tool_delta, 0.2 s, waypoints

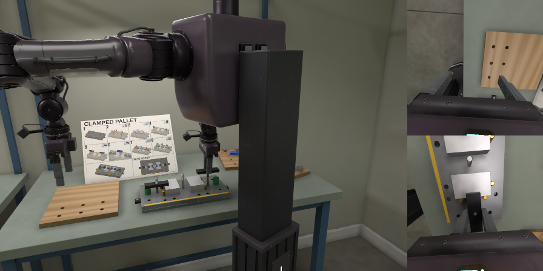R 7 423 1025, -4 100 7, -27 -8 96, 28. L -438 331 779, 0 100 0, -25 0 97, 102. Base. Camera 525, -1 27 96, 100 2 0

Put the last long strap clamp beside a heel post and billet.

R499498530500500500472 L500500500500500500500 B500500500
